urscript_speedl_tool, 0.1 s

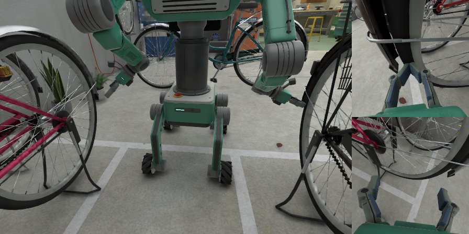R -340 301 844, -76 64 -11, -14 0 99, 116. L 600 385 804, 89 40 -21, -23 1 -97, 0. Base. Camera 724, -2 47 88, 100 3 0

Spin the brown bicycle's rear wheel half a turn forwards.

speedl(in_tool([0.000, 0.000, 0.000, 0.00, 0.00, 0.00]), a=5) # right
rq_move(0) # right
speedl(in_tool([0.009, 0.003, -0.010, 0.00, 0.00, 0.00]), a=5) # left
rq_move(254) # left
set_base([0.000, 0.000, 0.00])
